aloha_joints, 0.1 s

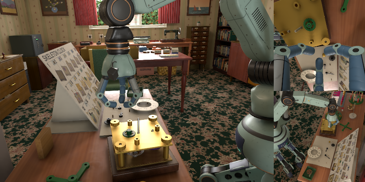R joints -41 24 79 -7 68 57, 415 353 138, 0 1 -100, 97 -25 0, 23, tips 0 -20 133, 17 10 132, -17 10 132. Torso joints 143. Base. Camera 200 816 360, 32 -89 -33, -94 -33 -2
[-0.715, 0.422, 1.371, -0.130, 1.190, 1.003, 0.16, 0.000, -0.020, 0.133, 0.017, 0.010, 0.132, -0.017, 0.010, 0.132, 0.143, 0.000, 0.000, 0.000]

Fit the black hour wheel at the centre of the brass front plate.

[-0.614, 0.441, 1.319, -0.120, 1.218, 0.680, 0.17, 0.000, -0.021, 0.133, 0.018, 0.010, 0.132, -0.018, 0.010, 0.133, 0.143, 0.000, 0.000, 0.000]
